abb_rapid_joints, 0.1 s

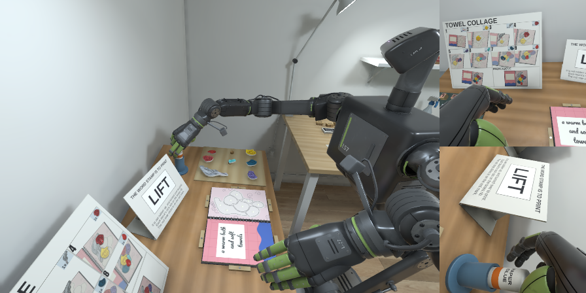R joints 72 39 -63 75 62 -55 -32, 681 -249 953, 42 -32 -85, 60 80 -1, 52, tips 15 13 124, 24 80 126, 7 80 125, -10 41 64, -22 40 58. L joints 34 70 -7 123 74 -80 61, 449 298 1059, 11 -46 -88, -97 -25 0, 96, tips 15 12 123, 21 -106 124, 4 -106 125, -13 -107 122, -28 -104 102. Torso joints 391. Base. Camera 623 543 1454, -12 -85 -52, -99 12 3
T_ROB_R: MoveAbsJ [72.1,39.5,-62.7,74.5,61.7,-55.2,-31.9], vmax, fine, tool0;
T_ROB_R: g_MoveTo 52.3;
T_ROB_R: Set_thumb [14.7,13.0,124.5];
T_ROB_R: Set_index [24.1,80.3,125.8];
T_ROB_R: Set_middle [6.5,80.3,125.1];
T_ROB_R: Set_ring [-9.6,40.9,63.6];
T_ROB_R: Set_little [-21.7,39.6,58.1];
T_ROB_L: MoveAbsJ [33.8,69.7,-7.0,122.7,74.3,-80.3,60.9], vmax, fine, tool0;
T_ROB_L: g_MoveTo 96.0;
T_ROB_L: Set_thumb [15.0,12.0,123.1];
T_ROB_L: Set_index [21.1,-105.7,124.2];
T_ROB_L: Set_middle [4.0,-106.2,125.3];
T_ROB_L: Set_ring [-12.5,-106.9,121.5];
T_ROB_L: Set_little [-28.2,-104.4,102.2];
Set_torso [391.2];
Set_base [0.0,0.0,0.0];

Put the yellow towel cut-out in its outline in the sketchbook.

T_ROB_R: MoveAbsJ [72.2,39.5,-62.7,74.9,61.6,-55.4,-31.6], vmax, fine, tool0;
T_ROB_R: Set_thumb [14.9,12.8,124.4];
T_ROB_R: Set_index [24.1,80.9,125.8];
T_ROB_R: Set_middle [6.5,81.2,125.0];
T_ROB_R: Set_ring [-9.6,40.9,65.6];
T_ROB_R: Set_little [-21.4,39.5,59.0];
T_ROB_L: Set_thumb [15.0,11.9,123.1];
T_ROB_L: Set_index [21.1,-105.6,124.2];
